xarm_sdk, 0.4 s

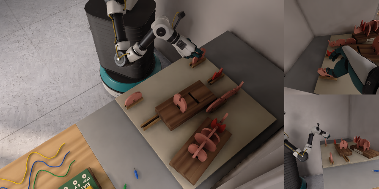R 582 -298 153, 45 58 -68, 78 -62 -1, 32, tips 15 23 125, 23 70 125, 7 70 125, -10 40 66, -21 39 60. Base. Camera 674 -1108 1008, -24 46 -85, 91 41 -3
arm.set_servo_cartesian([582.2, -297.9, 153.5, -179.4, -47.1, 51.0])
arm.set_gripper_position(281)
arm.move_thumb(15.2, 23.5, 124.5)
arm.move_index(23.4, 70.3, 125.3)
arm.move_middle(6.7, 70.1, 125.1)
arm.move_ring(-10.3, 40.0, 65.7)
arm.move_little(-21.3, 38.7, 59.8)
base.move(0.0, 0.0, 0.0)

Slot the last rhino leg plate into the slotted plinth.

arm.set_servo_cartesian([575.9, -288.9, 139.5, -179.8, -48.0, 59.8])
arm.set_gripper_position(282)
arm.move_thumb(15.3, 23.6, 124.5)
arm.move_index(23.4, 71.1, 125.9)
arm.move_ring(-10.4, 40.2, 65.7)
arm.move_little(-20.9, 38.2, 59.2)
